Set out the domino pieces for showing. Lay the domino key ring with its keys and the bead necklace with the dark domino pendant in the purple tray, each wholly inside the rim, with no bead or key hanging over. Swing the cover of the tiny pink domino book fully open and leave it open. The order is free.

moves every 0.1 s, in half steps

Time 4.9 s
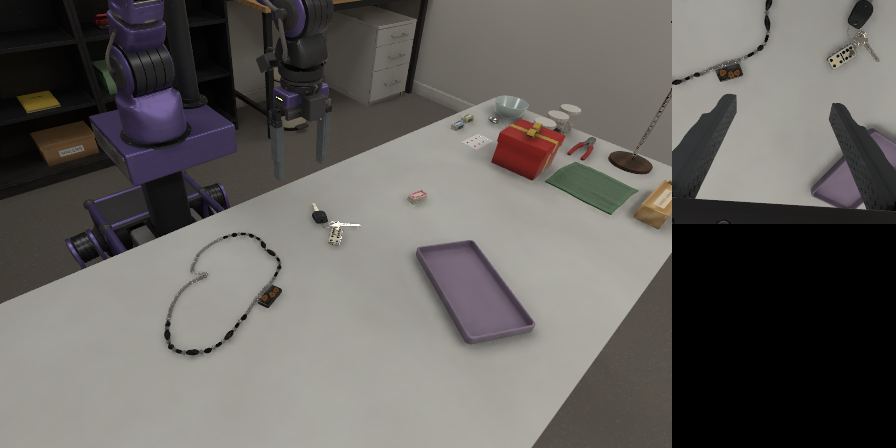C539 R491598408500600501574500567080e426498455

hold
R501506503498504499500
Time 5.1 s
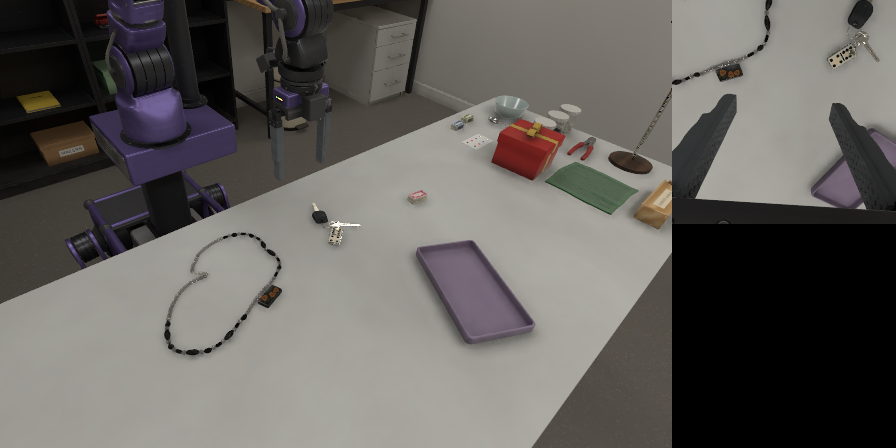C539 R491599408500600500575500567080e426498455

R504512506496508499494
R511526511491516496500
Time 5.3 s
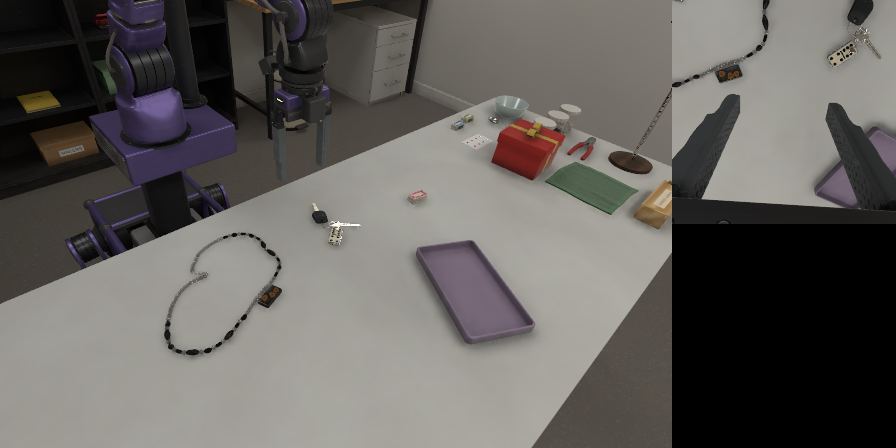C539 R491600409501600498577501564074e426498455

R519544518485526494492
R526564527479538494500
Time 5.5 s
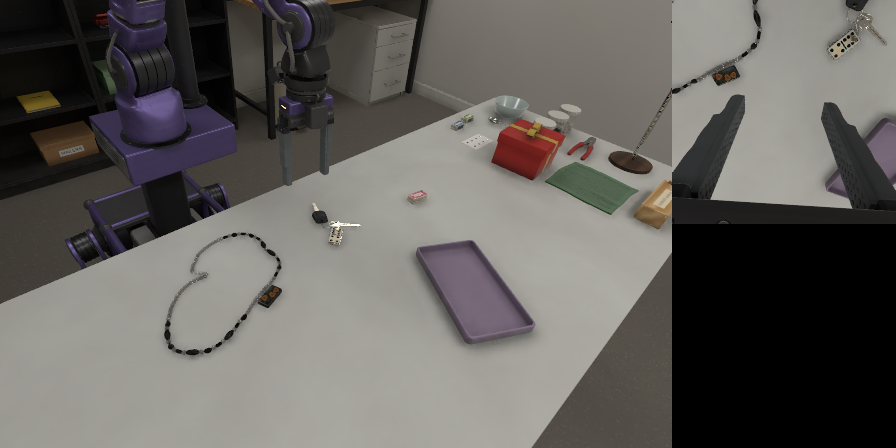C539 R494606411502600492584503554066e427498457

R532580534475550493492
R536588540471556491500
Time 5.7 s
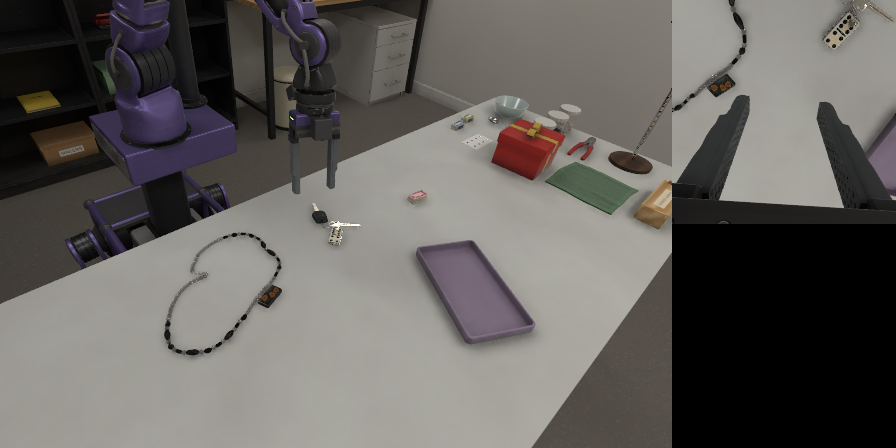C539 R497615415502598481593505536058e432499459

R536590541469558490492
R536592541469556490500
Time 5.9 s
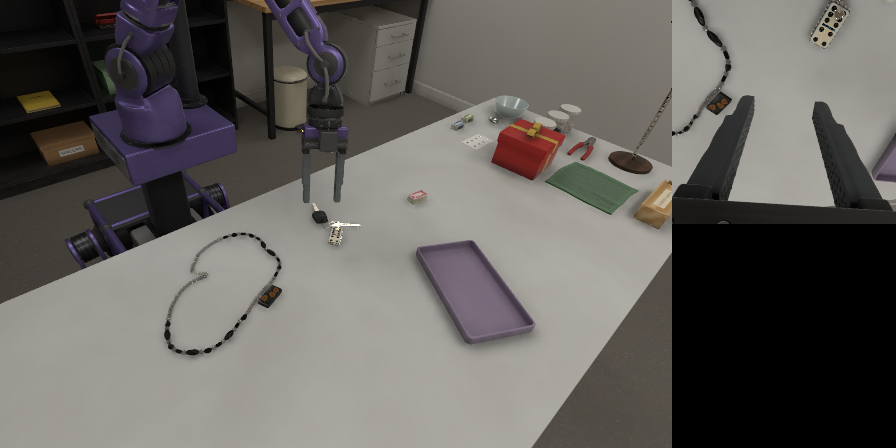C539 R501625420499595470599506515050e441502463

R534592541470556489500
R532582540476546491500
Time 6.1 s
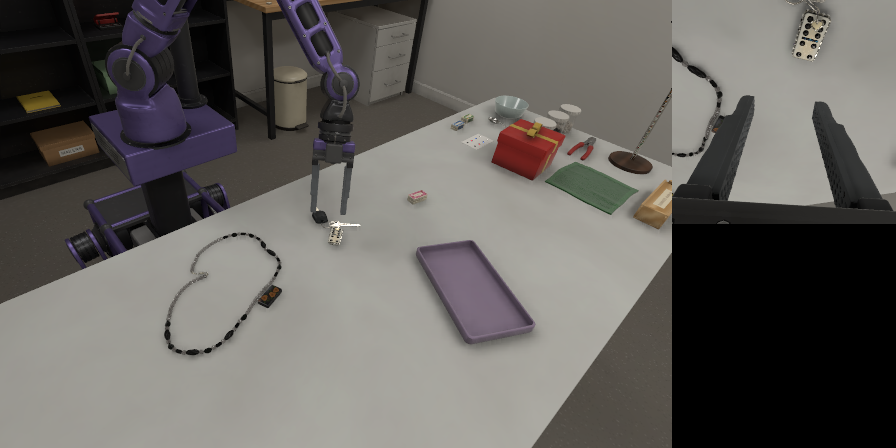C539 R505636424495591460600503495050e453508470

R529566537483530494500
R522548527491516496500
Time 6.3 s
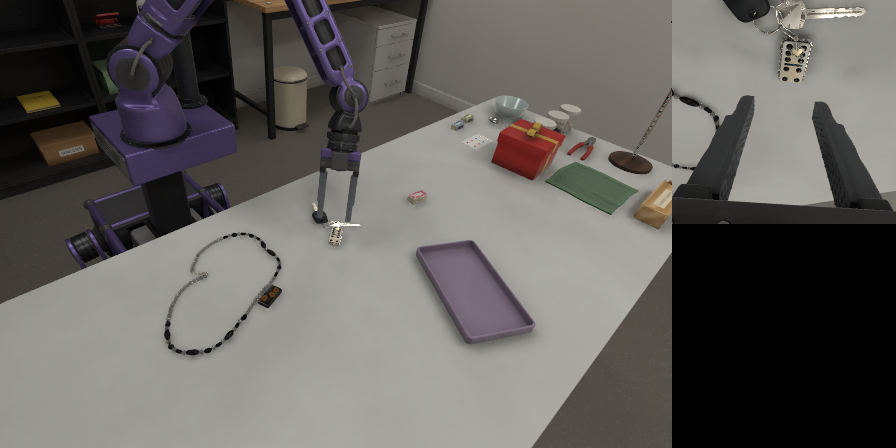C539 R507642428493589456599501485050e461515477

R514532520496506499497
R506516511501502498497
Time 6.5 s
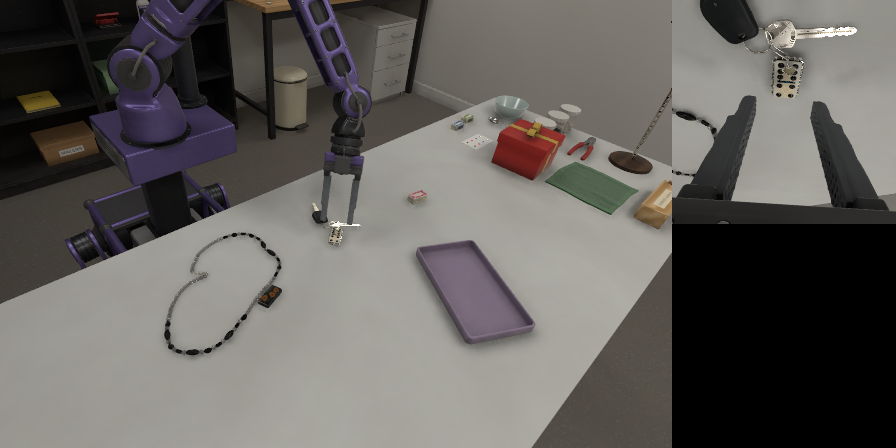C539 R509645429492589455599500484047e464518479

R502506505
R502500501500500500500
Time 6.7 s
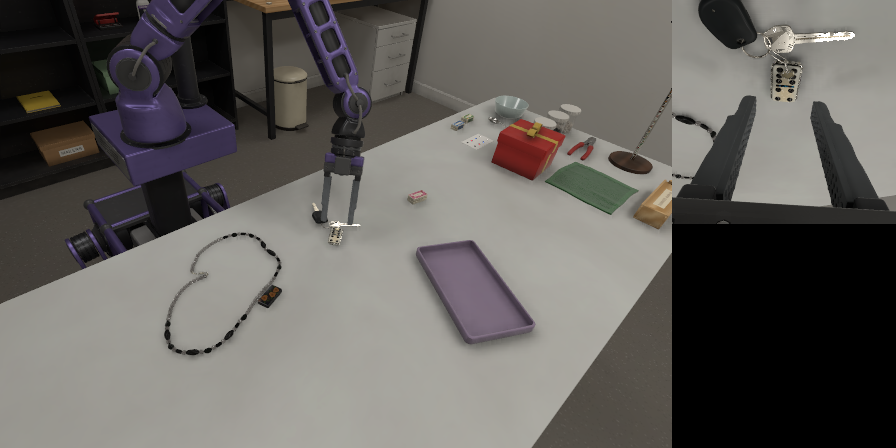C539 R509645430493589455599500484047e465518479

hold
R500500500
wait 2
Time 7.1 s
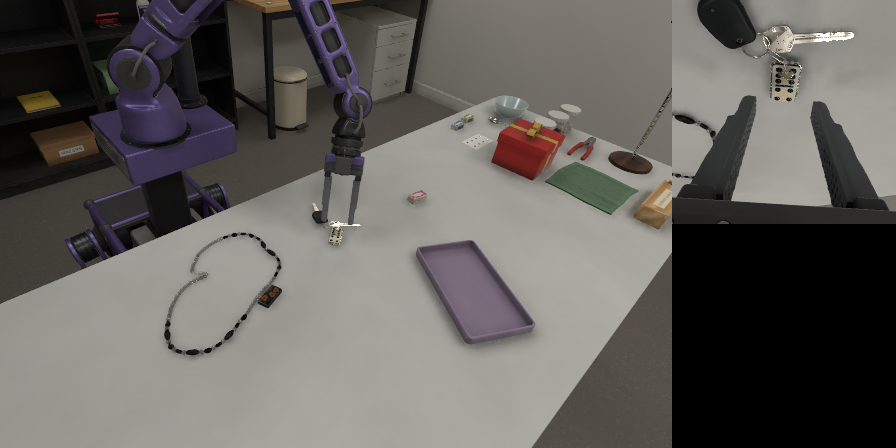C539 R509645430493589455599500484047e465518479

R500504500
R498512499
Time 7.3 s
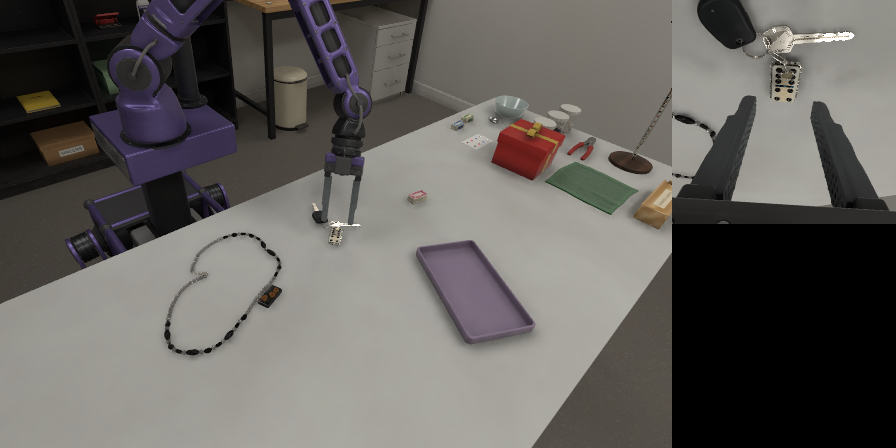C539 R509646430493589455599500484047e465519479

R499520497
R499526497500498500500
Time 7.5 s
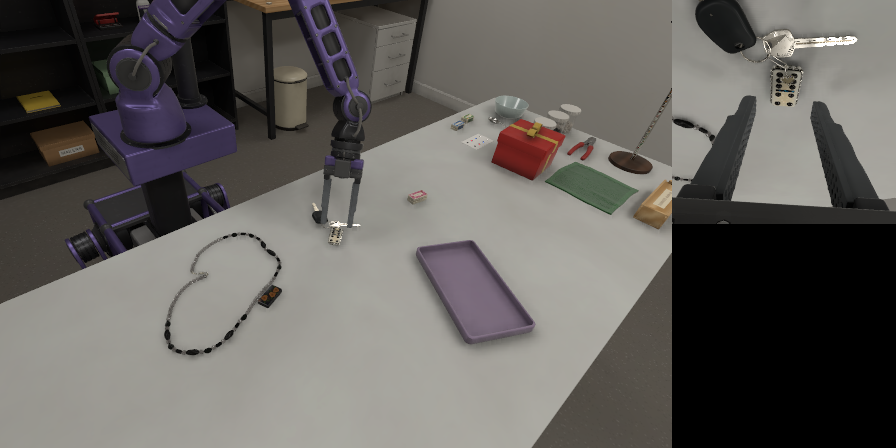C539 R509648429493589455599500484047e466520480

R501528498
R499528497
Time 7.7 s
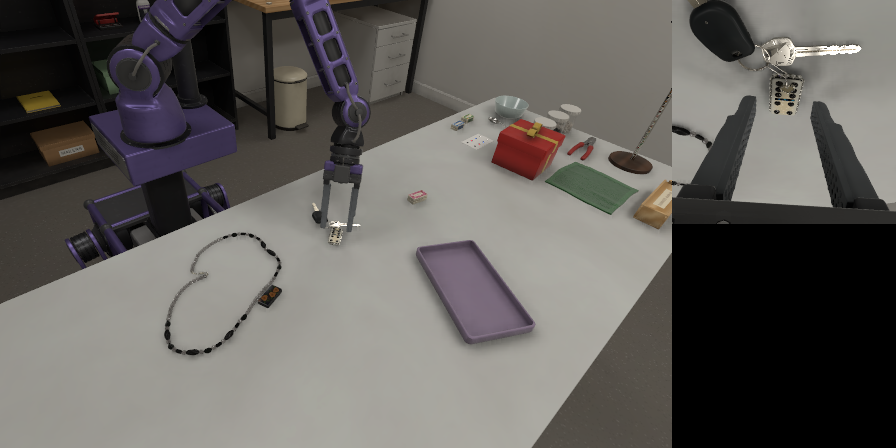C539 R509651429493589455599500485047e468522480

R501522498
R500514500
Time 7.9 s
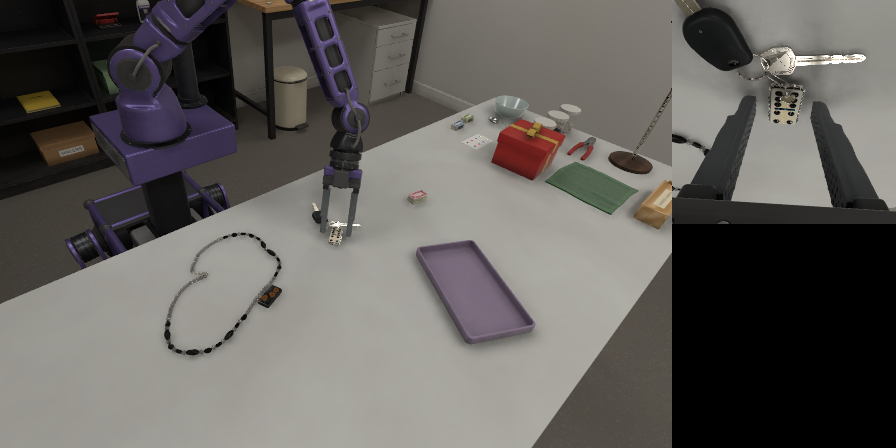C539 R509653429493589455599500485047e470523480

hold
R500502500
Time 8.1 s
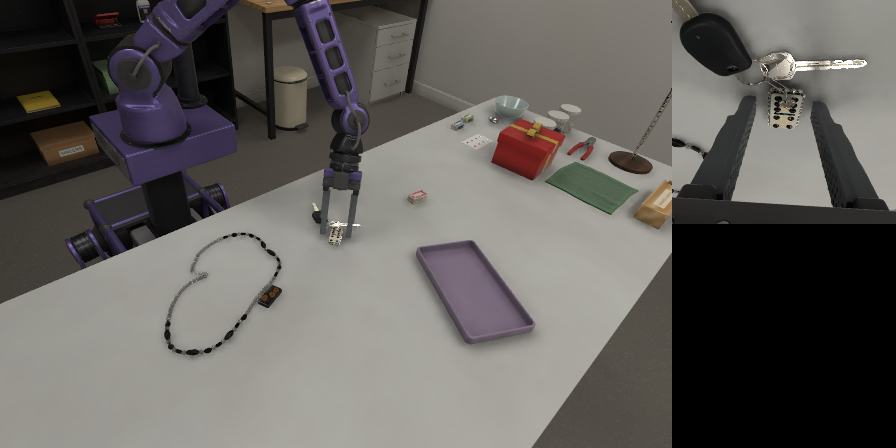C539 R509654429493589455599500485047e470524480

R500500500500500500493
hold
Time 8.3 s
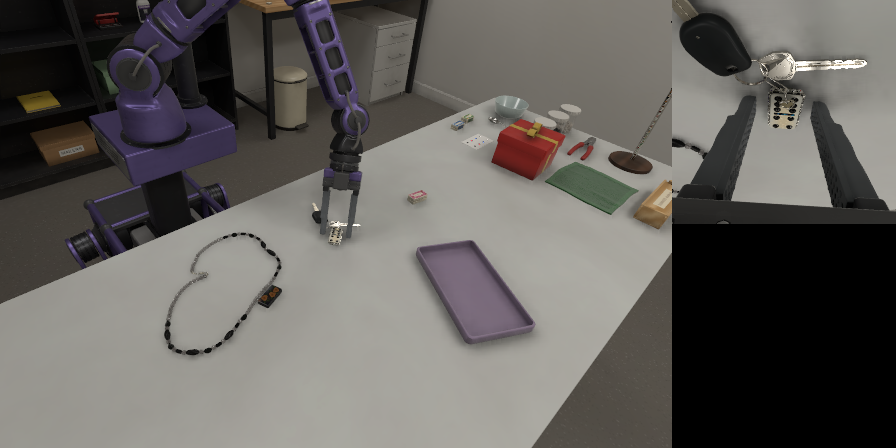C539 R509654429493589455599500485044e470524480

R500500500500500500493
R500500500500500500493
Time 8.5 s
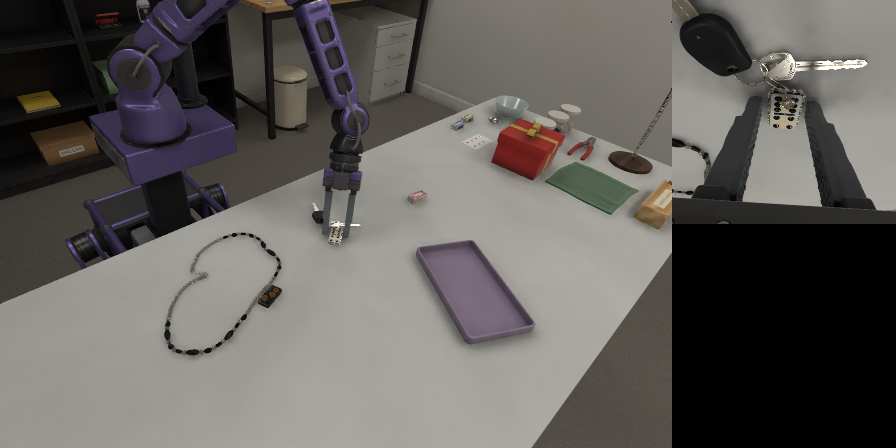C539 R509654429493589455599500485037e470524480

R500500500500500500493
R500500500500500500493
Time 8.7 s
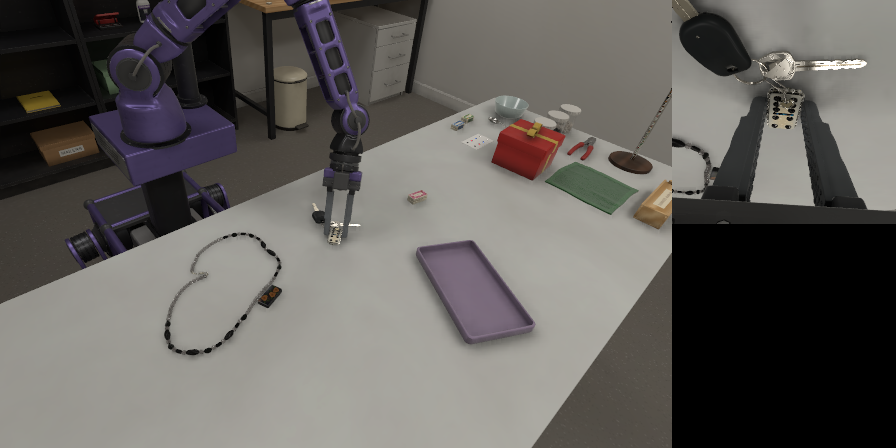C539 R509654429493589455599500485030e470524480

R500500500500500500493
hold
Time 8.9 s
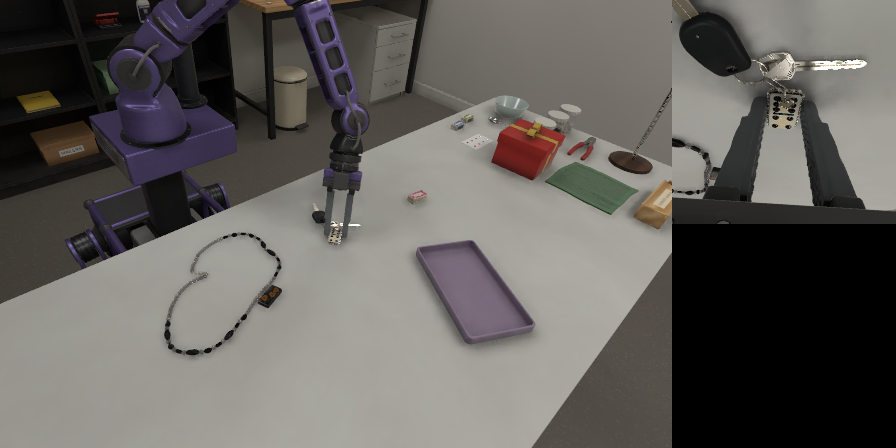C539 R509654429493589455599500485028e470524480

R500498500500498500493
R502492501
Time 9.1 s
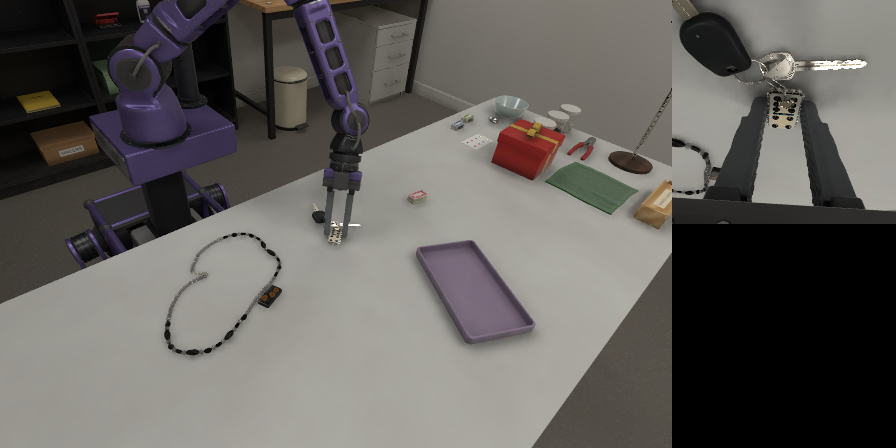C539 R509654429493589455599500485028e470524480

R502482501500496500500
R503464503500490500500
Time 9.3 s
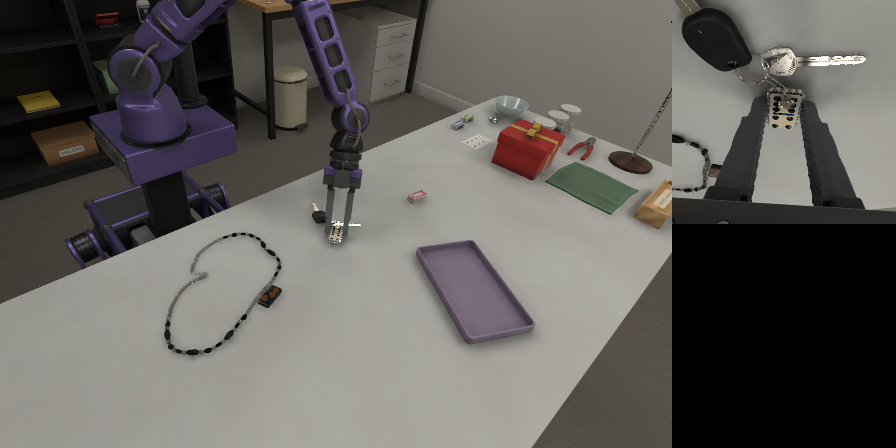C539 R509652429494589455599500486028e469523480

R502446505500484500500
R505426508500480500500
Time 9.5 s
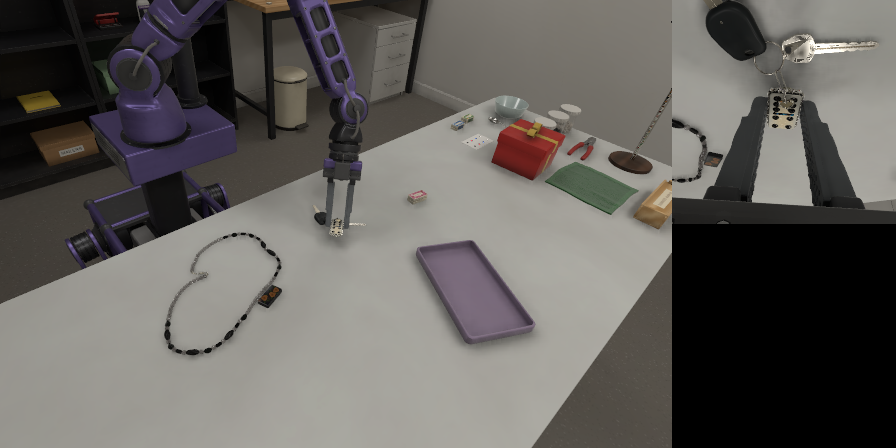C539 R509647430497589455600500492028e465518480

R507412509500476500500
R510402508500472500500
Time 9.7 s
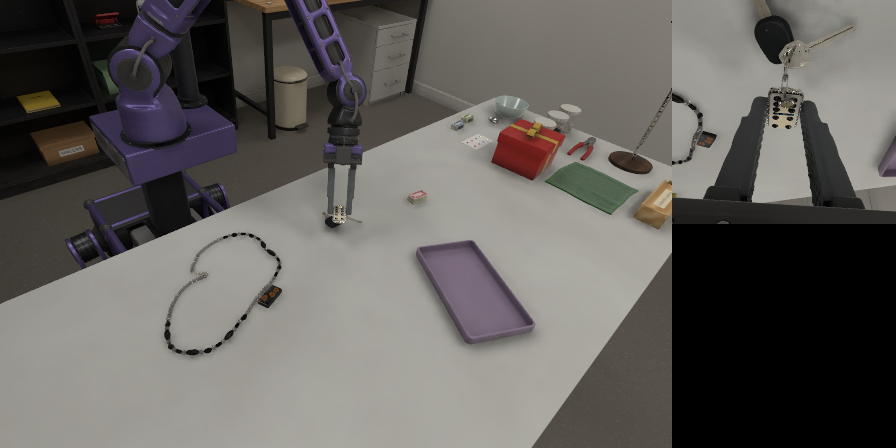C539 R510637431501589455600500502028e458512480

R518402503499470502500
R541414492499466502500
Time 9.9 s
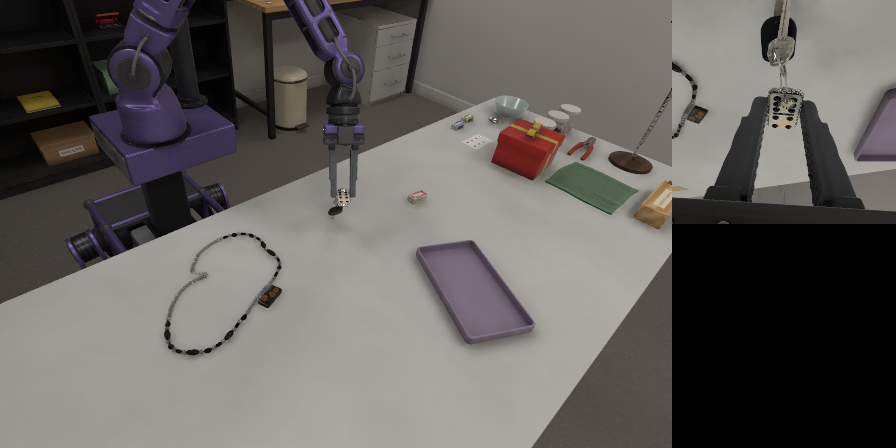C539 R512626431506589455599500513028e450506478

R566432478500464500500
R584458464500468500500
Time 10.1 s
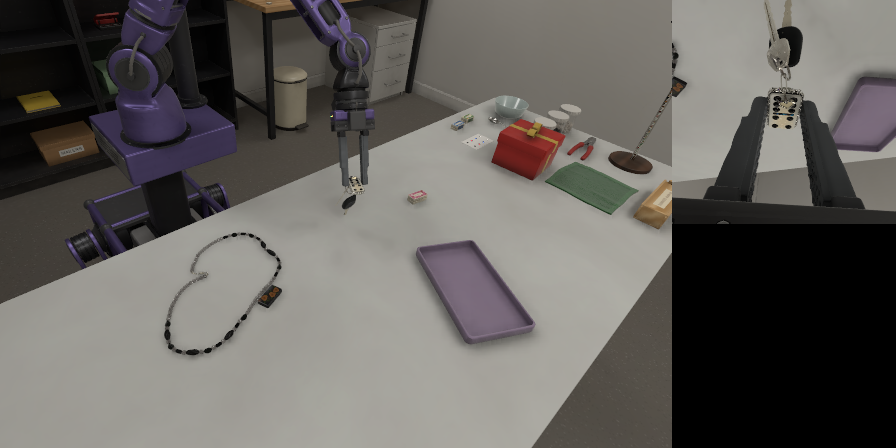C539 R519619429512589456596500527028e447504475

R596482455500470500500
R602496451500470500500
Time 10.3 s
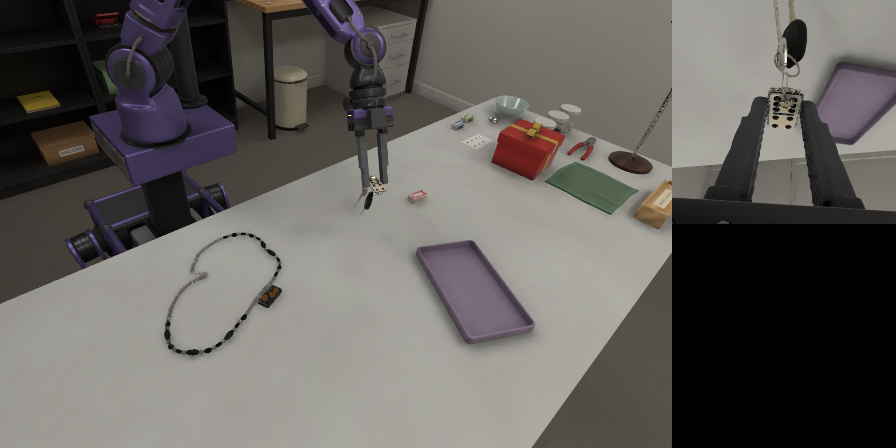C539 R529616424516589458593501537028e451507471

R600498450499472497500
R600500450499472497500
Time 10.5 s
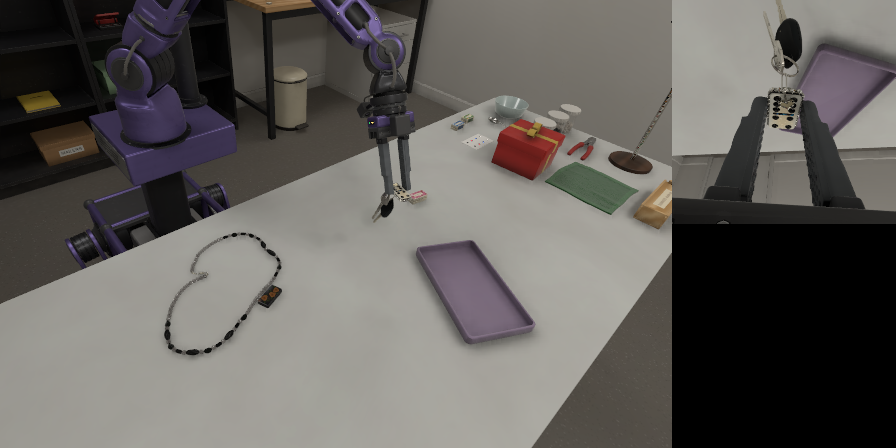C539 R540616419521589460588500547028e456511466

R600500450500472500500
R597500453500474500500
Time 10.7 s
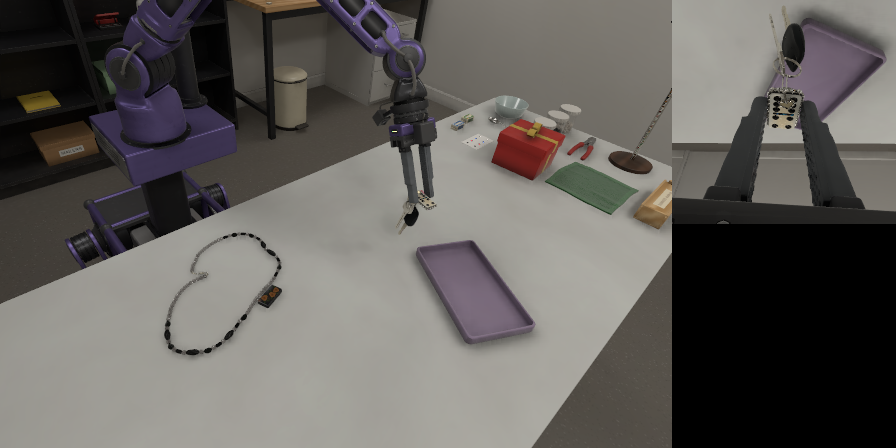C539 R551616413525589463583501556028e461517460

R588500459499476497500
R573500466499480497500
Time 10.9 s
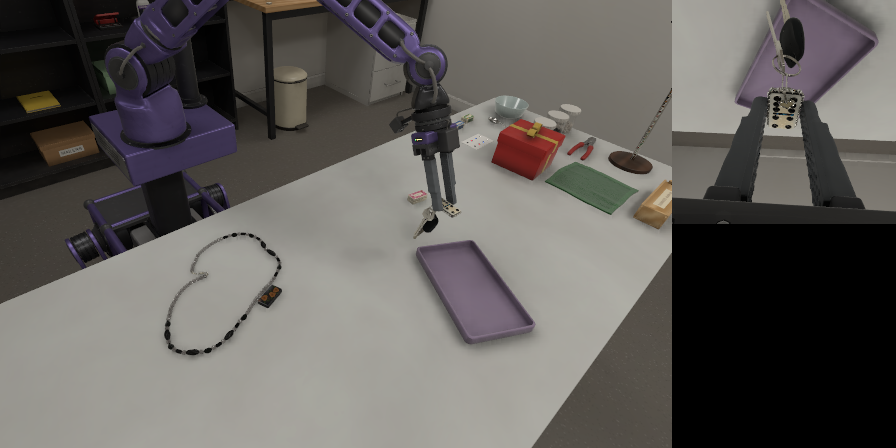C539 R561616409528589465578500563028e466523454

R557500473501484498500
R539500481500488500500
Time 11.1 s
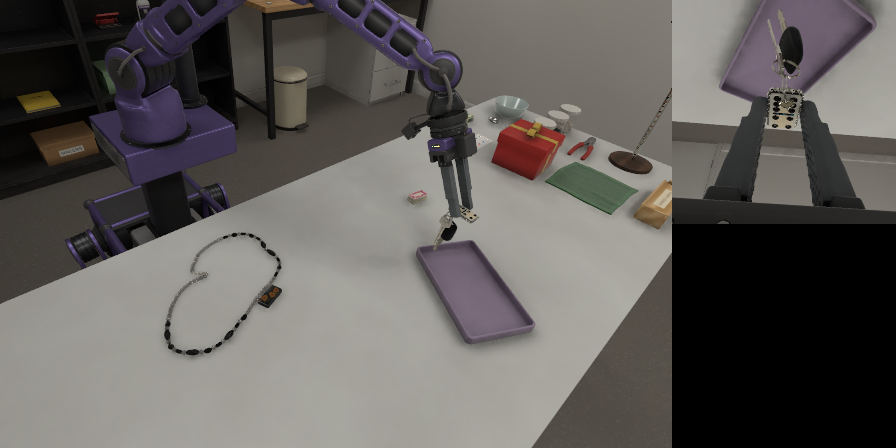C539 R567616406530589467574500568028e469528450

R524500488498494499500
hold
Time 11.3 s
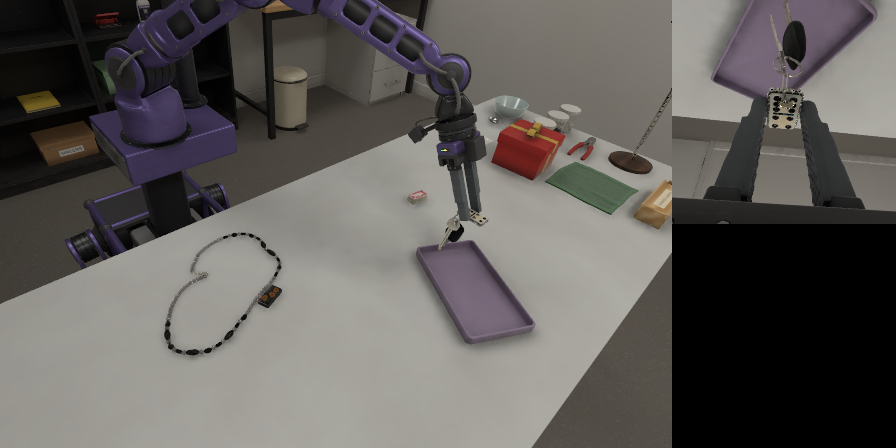C539 R570616404531589467572500570028e470531449

hold
R500498500
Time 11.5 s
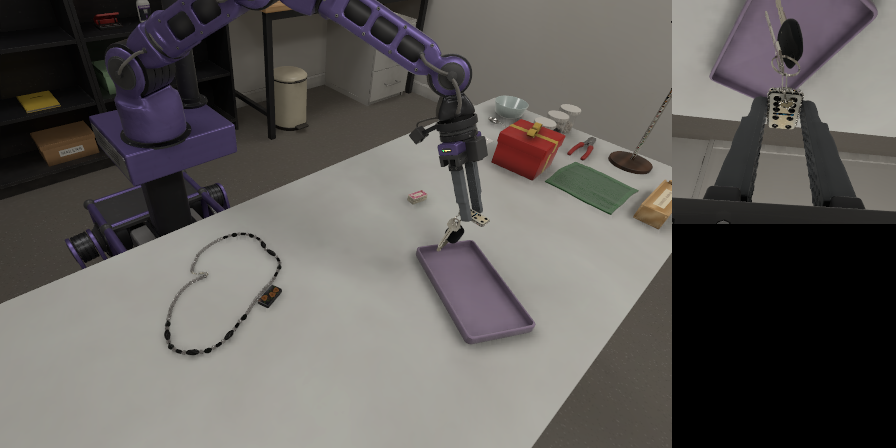C539 R571616404532589467572500570028e470531449

hold
hold
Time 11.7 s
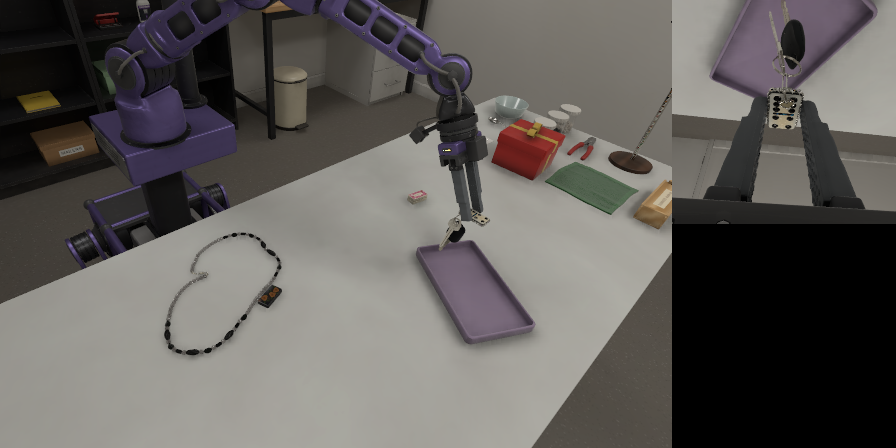C539 R571616404532589467572500570028e471531449

hold
hold
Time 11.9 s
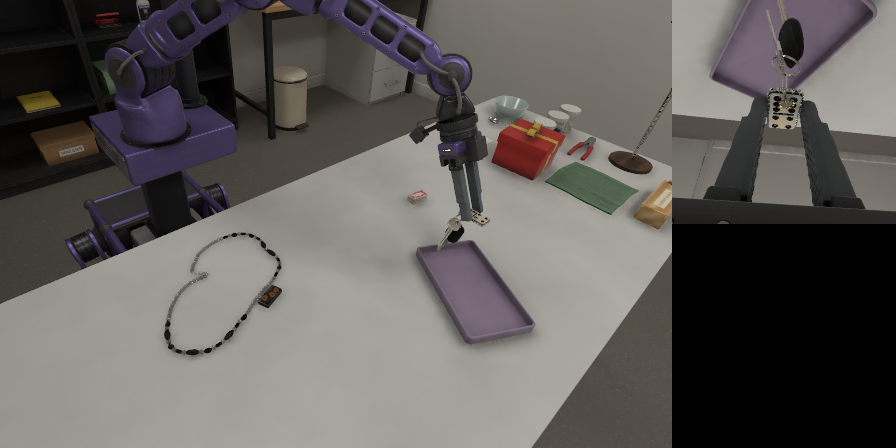C539 R571616404532589467572500570028e471531449

R500506500
R501516498
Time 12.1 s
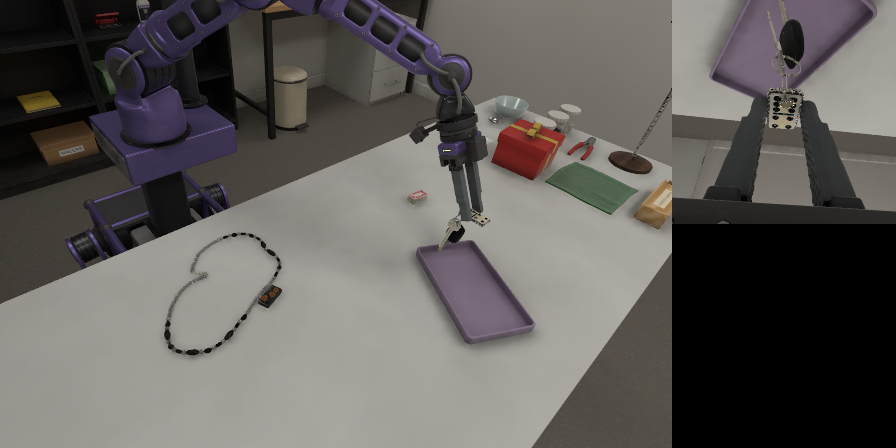C539 R571616404532589467572500570028e471531449

R501532496
R502546494500498500500
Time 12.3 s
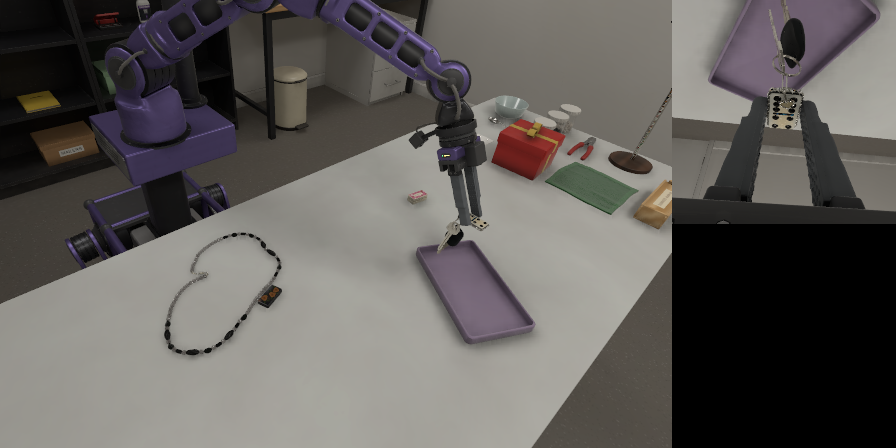C539 R571620404532589467572500570028e472533449

R504554489
R505554482
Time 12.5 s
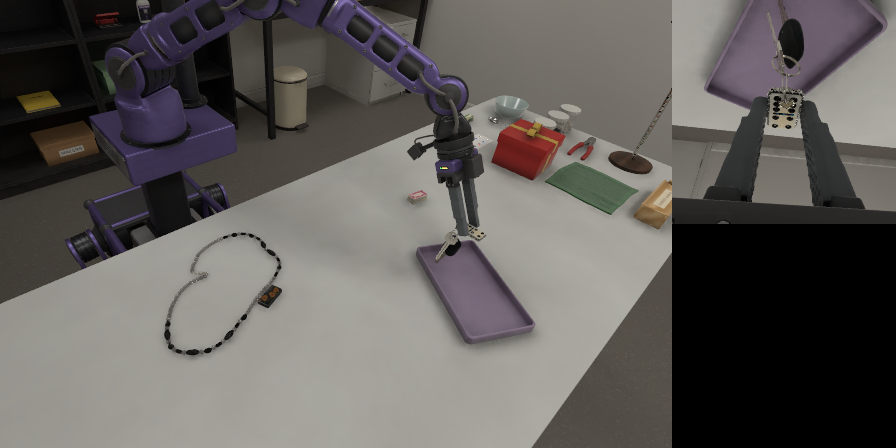C539 R571626402532589467571500570028e473536448

R505554476
R506552472
